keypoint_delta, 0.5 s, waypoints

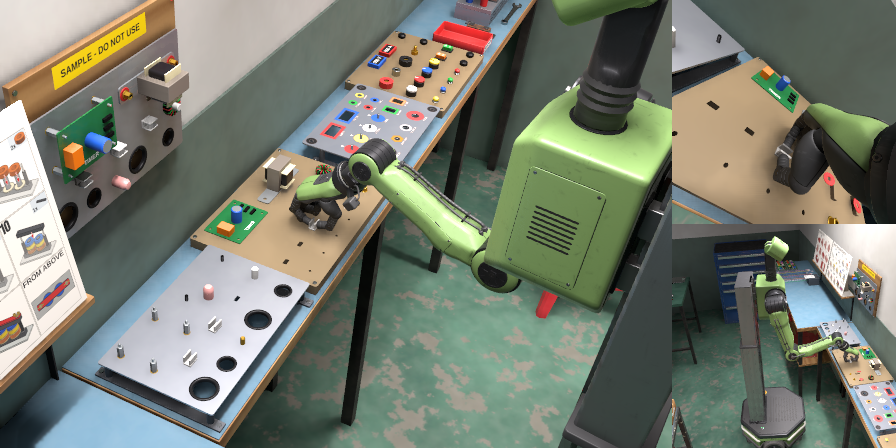R 38 1011 1225, 5 99 9, -91 0 42, 2, tips 18 33 106, 18 58 109, 6 44 70, -10 40 62. Base. Camera 1011, 5 63 77, 100 -8 0

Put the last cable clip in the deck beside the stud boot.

R507484503494500499503500497t501519489i504481487m500500495r500501496 B500500500
